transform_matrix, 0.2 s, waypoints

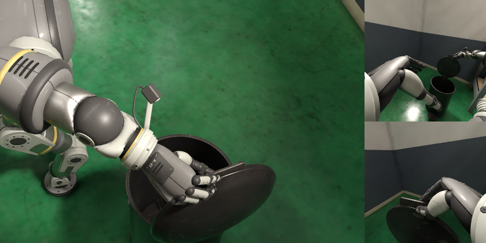R 439 -554 609, 77 -1 -64, 18 -96 23, 1, tips 15 24 104, 18 38 104, 3 37 104, -10 38 102, -23 39 92. L 406 46 679, -35 -73 -58, -81 55 -21, 81, tips 13 10 103, 18 -89 104, 3 -89 105, -11 -90 102, -24 -88 86. Camera 272 -863 1236, 19 55 -81, 97 -25 5
right matrix: 0.618 0.179 0.765 0.439 0.289 -0.957 -0.010 -0.554 0.731 0.227 -0.644 0.609; gripper: 0.001; thumb: 0.015 0.024 0.104; index: 0.018 0.038 0.104; middle: 0.003 0.037 0.104; ring: -0.010 0.038 0.102; little: -0.023 0.039 0.092
left matrix: -0.476 -0.807 -0.349 0.406 -0.396 0.551 -0.734 0.046 0.785 -0.211 -0.582 0.679; gripper: 0.081; thumb: 0.013 0.010 0.103; index: 0.018 -0.089 0.104; middle: 0.003 -0.089 0.105; ring: -0.011 -0.090 0.102; little: -0.024 -0.088 0.086

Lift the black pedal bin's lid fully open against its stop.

right matrix: 0.620 0.175 0.765 0.441 0.287 -0.958 -0.013 -0.562 0.730 0.228 -0.644 0.609; gripper: 0.000; thumb: 0.012 0.033 0.101; index: 0.016 0.030 0.100; ring: -0.010 0.036 0.101
left matrix: -0.476 -0.807 -0.350 0.406 -0.396 0.551 -0.734 0.046 0.785 -0.211 -0.582 0.679
